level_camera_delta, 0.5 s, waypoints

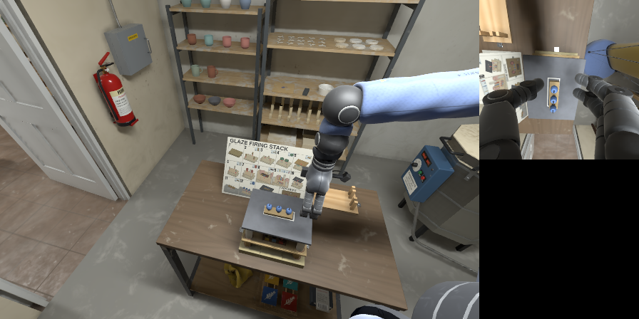R 229 598 423, -1 100 -2, -26 -2 -97, 56, tips 0 -40 176, 15 38 178, -15 38 178. Base. Camera 906, 0 68 73, 100 0 0

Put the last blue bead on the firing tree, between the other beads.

R545495481499500499501t500500500i500500500m500500500
